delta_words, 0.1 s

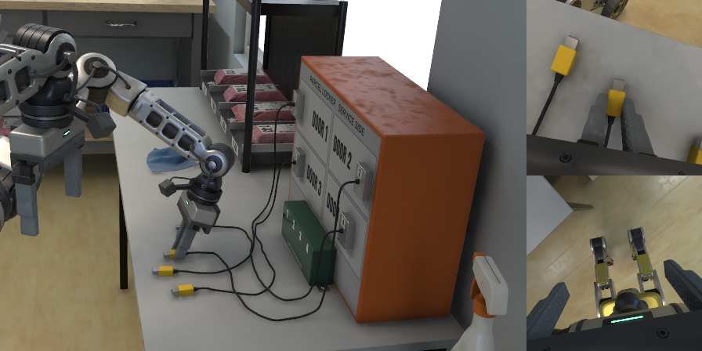R -249 452 883, 0 100 0, -22 0 -97, 110. L -120 765 1329, -33 94 -10, -29 0 96, 17. Base. Camera 782, 3 40 91, 100 -7 0

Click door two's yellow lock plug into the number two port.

L right 1 up 5 close 17 B500500500
